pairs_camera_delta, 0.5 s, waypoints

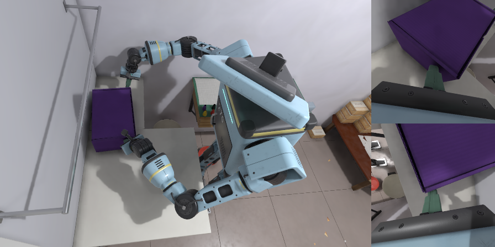R -353 -225 1340, -34 69 64, -92 -12 -36, 0. L -306 94 1140, -57 -6 82, 73 -50 47, 0. Base. Camera 1139, 13 -55 -82

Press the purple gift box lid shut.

R: position x=+4 y=+0 z=+0 rotation rx=-0.2 ry=+0.1 rz=-0.1 | L: position x=+4 y=-1 z=+2 rotation rx=+0.4 ry=+0.6 rz=+0.7 grip=+5 | base forward=+0 left=+0 turn_left=+0.0
